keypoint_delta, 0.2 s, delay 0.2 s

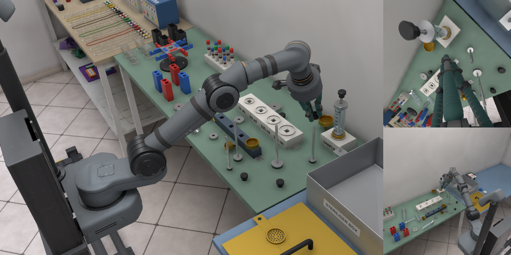R 286 910 1197, 26 92 29, 36 18 -92, 21. Base. Camera 1069, -8 60 79, 99 13 0

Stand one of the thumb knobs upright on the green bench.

R468466426507490513473499533 B500500500
